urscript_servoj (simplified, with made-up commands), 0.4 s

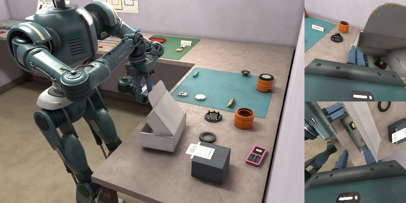R joints 79 19 -78 109 73 -101 5, 412 -22 216, 17 -1 -98, 97 -16 17, 45. L joints 48 32 -101 118 -33 -96 103, 444 96 117, 97 7 -23, 8 -100 3, 3. Torso joints 441. Base. Camera 924 -888 738, -42 76 -49, 89 46 -5
right: servoj([1.3866, 0.3363, -1.3596, 1.8969, 1.2750, -1.7691, 0.0868])
right: rq_move(150)
left: servoj([0.8361, 0.5523, -1.7667, 2.0552, -0.5843, -1.6726, 1.8039])
left: rq_move(249)
set_torso([0.441])
set_base([0.000, 0.000, 0.0000])

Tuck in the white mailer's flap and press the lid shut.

right: servoj([1.4106, 0.1998, -1.3480, 1.5515, 1.4005, -1.7597, -0.2989])
right: rq_move(149)
left: servoj([0.8384, 0.5603, -1.7779, 2.0636, -0.5890, -1.6538, 1.8043])
left: rq_move(255)
set_base([0.000, 0.000, 0.0004])
